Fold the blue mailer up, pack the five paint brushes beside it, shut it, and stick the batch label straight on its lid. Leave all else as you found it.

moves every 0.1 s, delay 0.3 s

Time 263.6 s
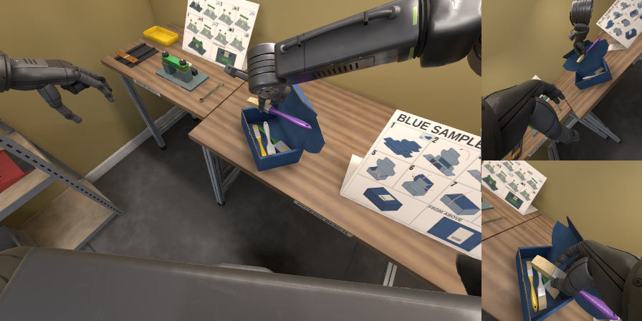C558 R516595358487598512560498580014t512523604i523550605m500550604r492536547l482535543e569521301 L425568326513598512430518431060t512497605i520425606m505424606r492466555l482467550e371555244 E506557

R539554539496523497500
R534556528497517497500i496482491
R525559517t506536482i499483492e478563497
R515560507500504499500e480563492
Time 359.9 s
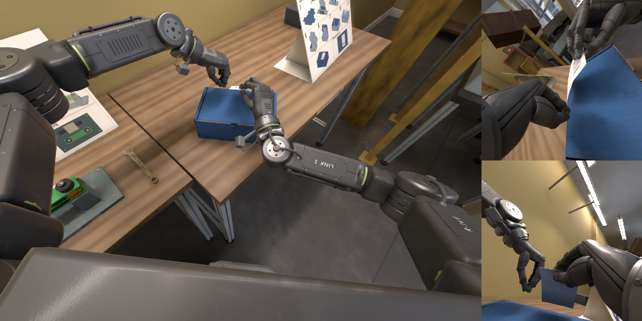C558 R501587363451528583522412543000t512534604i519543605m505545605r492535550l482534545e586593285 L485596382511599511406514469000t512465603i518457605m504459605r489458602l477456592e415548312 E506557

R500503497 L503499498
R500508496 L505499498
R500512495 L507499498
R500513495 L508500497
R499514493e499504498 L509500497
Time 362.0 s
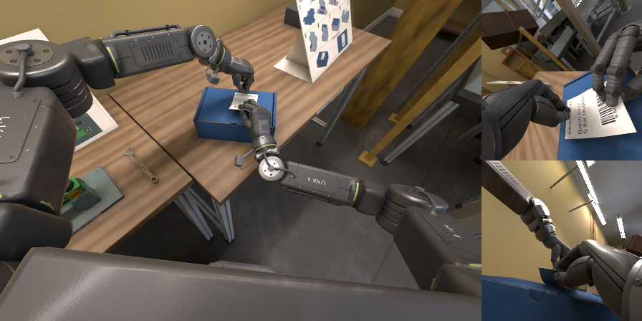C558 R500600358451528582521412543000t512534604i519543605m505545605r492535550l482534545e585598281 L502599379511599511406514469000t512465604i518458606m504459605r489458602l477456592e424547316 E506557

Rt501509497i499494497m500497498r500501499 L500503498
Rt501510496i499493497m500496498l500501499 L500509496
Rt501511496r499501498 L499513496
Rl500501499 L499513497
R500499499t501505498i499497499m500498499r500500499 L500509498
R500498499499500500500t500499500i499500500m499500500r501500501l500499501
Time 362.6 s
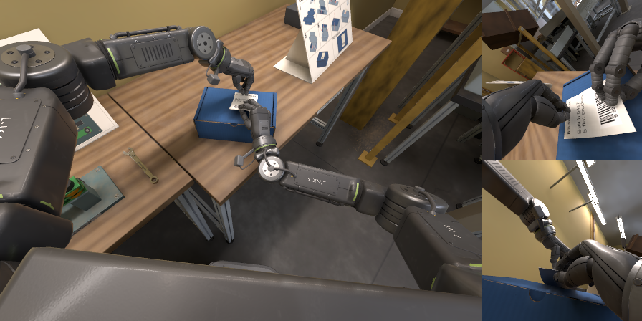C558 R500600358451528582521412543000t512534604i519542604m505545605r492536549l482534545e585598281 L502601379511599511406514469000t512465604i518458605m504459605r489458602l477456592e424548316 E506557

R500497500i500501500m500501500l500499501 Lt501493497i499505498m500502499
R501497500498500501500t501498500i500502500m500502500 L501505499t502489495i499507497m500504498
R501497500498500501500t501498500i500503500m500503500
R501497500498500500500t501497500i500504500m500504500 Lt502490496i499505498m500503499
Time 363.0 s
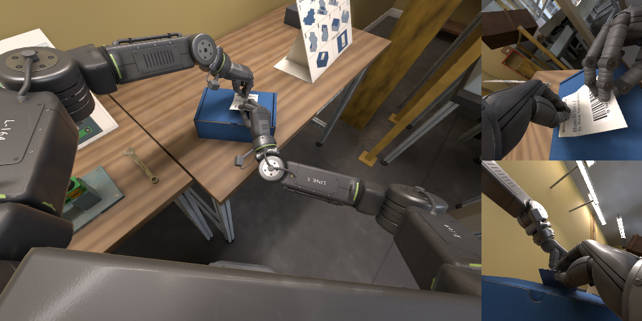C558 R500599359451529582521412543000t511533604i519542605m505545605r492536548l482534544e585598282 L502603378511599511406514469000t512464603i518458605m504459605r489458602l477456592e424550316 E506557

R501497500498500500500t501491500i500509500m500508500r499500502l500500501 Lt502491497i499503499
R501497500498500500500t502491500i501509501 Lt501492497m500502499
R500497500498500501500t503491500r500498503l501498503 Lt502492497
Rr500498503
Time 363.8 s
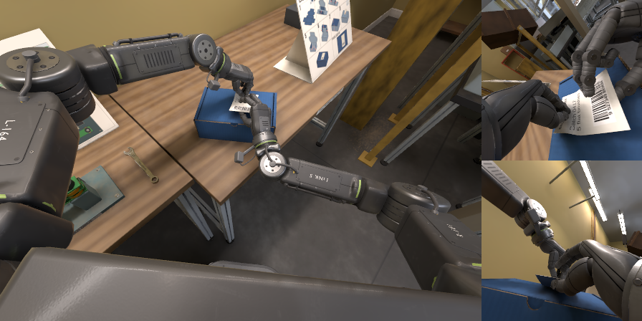C558 R500598359451532581522415547021t511521604i520554605m505555605r492534552l482532547e585597282 L502603378511599511406514469000t512463603i518459605m503459605r489458602l477456592e424550316 E506557

Rt503502500l500500501
R500500499t503503500r500500501
Li499506498
Rt501502500
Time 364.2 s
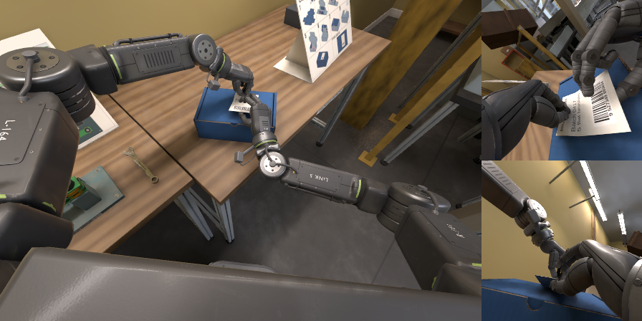C558 R500598359451532581522415547021t512521604i520555605m505555605r492534555l482532549e585597282 L502603378511599511406514469000t511463603i518459605m503459605r489458602l477456592e424550316 E506557

R500500499t498501500
R500499495499500500500
R500498491498500500500
R499497488498500500500
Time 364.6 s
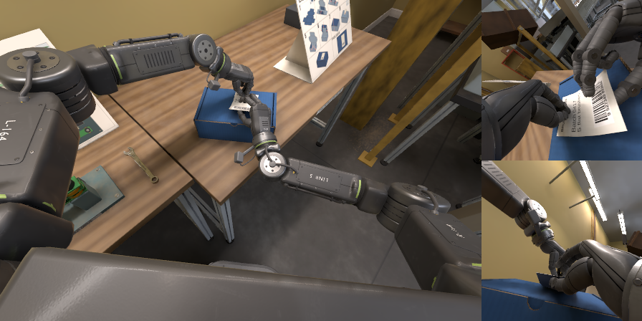C558 R500598359451532581522415547019t515523604i520555605m505555605r492534555l482532550e585597282 L502603378511599511406514469000t511463603i518459605m503459605r489458602l477456592e424550316 E506557

R499496487497500500500e504498499
R498491485496500501500e505496500
R500486484494500500500t500497500i500503500m500503500
R510480485493498498500t500491500i500509500m500509500
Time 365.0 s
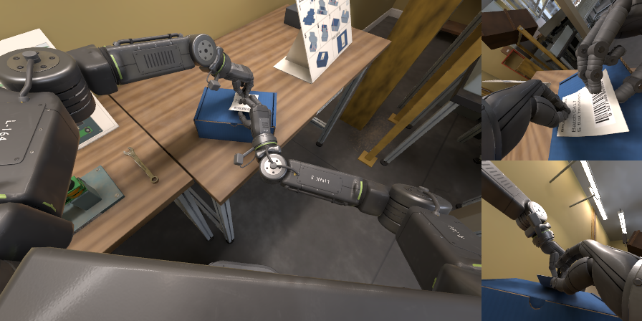C558 R500597356451533580522416549018t513524604i520555605m505555605r492534555l482532550e586598281 L502603378511599511406514469000t511462603i518459605m503459605r489458602l477456592e424550316 E506557

R523476487492495496500t500490500i500510500m500510500 L500503498
R540473491492492492500t500492500i500508500 L499499494
R552472493492490490500e560448482 L499495488
R559470494492488488500e563438473 L498495479
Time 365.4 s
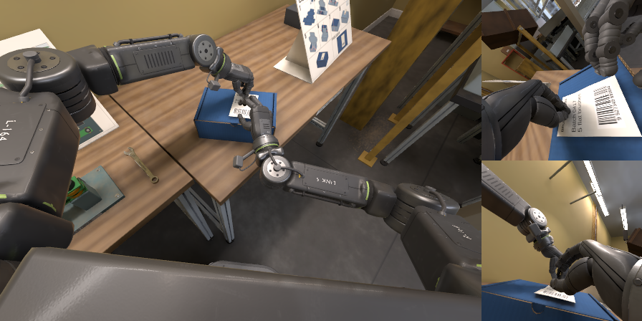C558 R501594351451538578522419554024t513521604i520558606m505558605r492534555l482532550e589596281 L503604378511599511406514469000t511462603i518459605m503459605r489458602l477456592e424550316 E506557

R558471494493488488500e555439467 L497497474
R541478495495492492500e536457473 L497503478
R521488497 L497507488
L498507496
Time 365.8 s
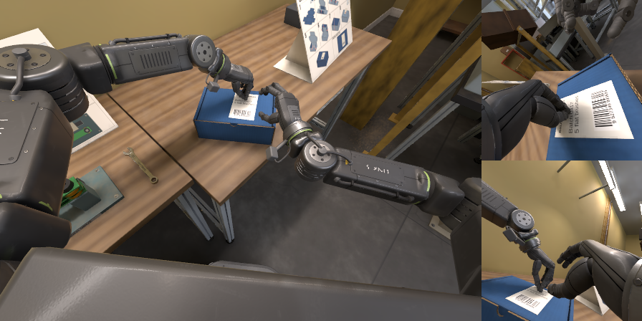C558 R519584348448553567504424564040t513513604i520566606m505565605r492534555l482532550e612575272 L502602374511599511406514469000t511463603i518459605m503459605r489458602l477456592e419547314 E506557

R501499501 L498504499
L498500493
L497496486
L496496476
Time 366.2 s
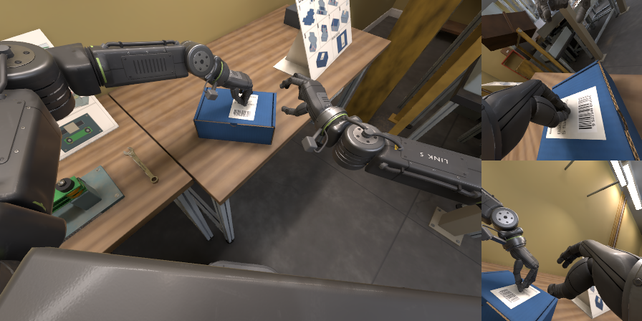C558 R527580347447558562497426567040t513513604i520566606m505565605r492534555l482532550e617569268 L501604370511599511406514469000t511462603i518459605m503459605r489458602l477456592e418547314 E506557

L496497471e487487493
L497503477e491492495
L499508487e498499499
Le501503501
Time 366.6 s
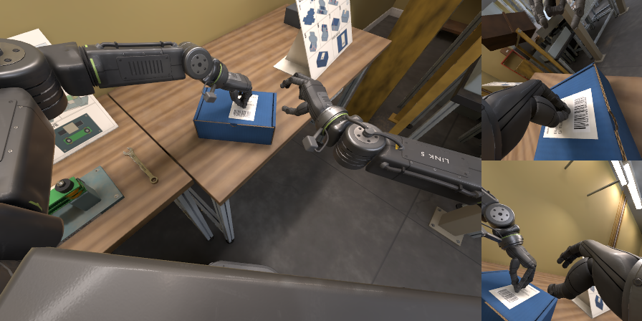C558 R527580347447558562497426567040t513513604i520566606m505565605r492534555l482532550e617569268 L500603365511599511406514469000t511462603i518459605m503459605r489458602l477456592e414544312 E506557

L499506498
hold
hold
hold
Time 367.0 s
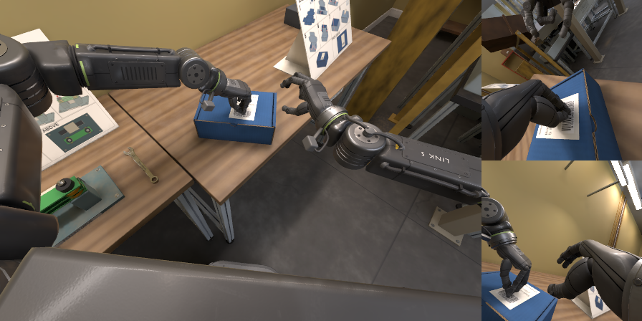C558 R527580348447558562497426567040t513513604i520566606m505565605r492534555l482532550e617569268 L500604361511599511406514469000t511462603i518459605m503459605r489458602l477456592e413543312 E506557

L498496498t503494498i499504498m500501499r500498500l500498500
L494486499t502505501i500492502m500492501r500490501l498491501
L476477502t502519502i500481501m500481501r499481500l499482501
L456471505t501524502i501479500m500478501r500479500l500480500
L440472507i500483499m500485500l501487499e463499476
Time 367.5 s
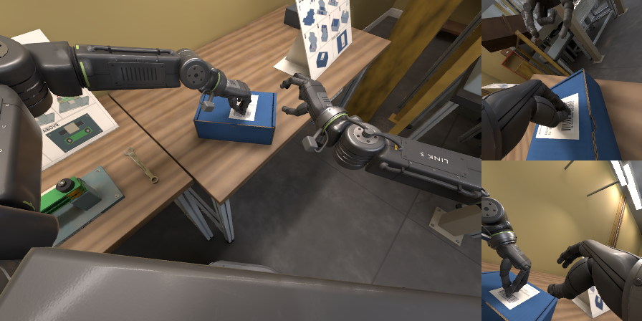C558 R527580348447558562497426567040t513513604i520566606m505565605r492534555l482532550e617569268 L500604361511599511406514469000t511462603i518458605m503458605r489457602l476455592e412542311 E506557

L434473508m500492499r501492499l501492499
L432473509l501496499
L432474509
R500500499 L432474509e475500476
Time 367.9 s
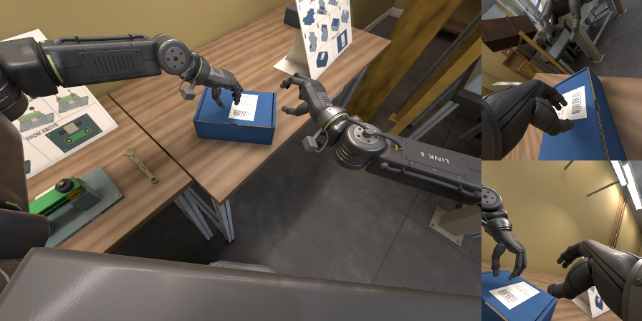C558 R527580347447558562497426567040t513513604i520566606m505565605r492534555l482532550e617569268 L488596362511599511406514469032t513483605i519438606m503438606r489437603l476436592e404542306 E506557

L436476508
L455482505
L477490502
hold
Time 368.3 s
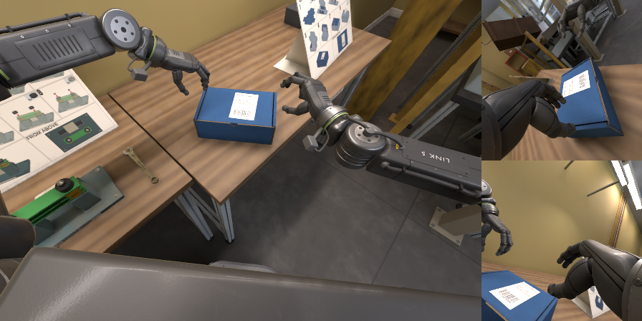C558 R527580347447558562497426567040t513513604i520566606m505565605r492534555l482532550e617569268 L465586366511599511406514469039t512487605i518435606m503435605r490434602l477432591e393542296 E506557

hold
hold
hold
hold
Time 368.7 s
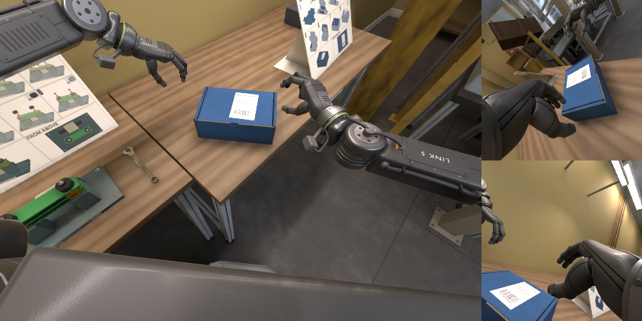C558 R527580347447558562497426567040t513513604i520566606m505565605r492534555l482532550e617569268 L453582367511599511406514469039t512487605i518435606m503435605r490434602l477432591e390542293 E506557

hold
hold
hold
hold
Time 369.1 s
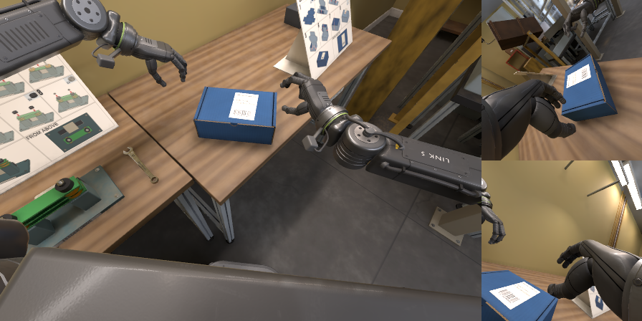C558 R527580347447558562497426567040t513513604i520566606m505565605r492534555l482532550e617569268 L453582367511599511406514469039t512487605i518435606m503435605r490434602l477432591e390542293 E506557

hold
hold
hold
hold
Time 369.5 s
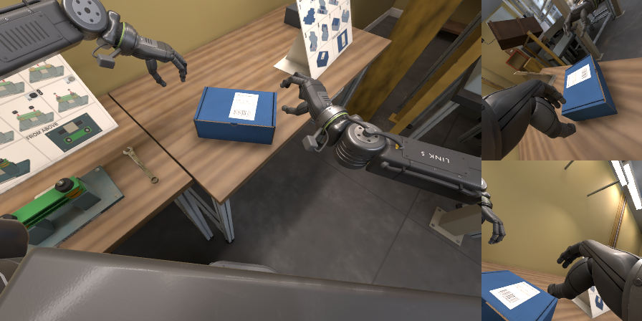C558 R527580347447558562497426567040t513513604i520566606m505565605r492534555l482532550e617569268 L453582367511599511406514469039t512487605i518435606m503435605r490434602l477432591e390542293 E506557

done
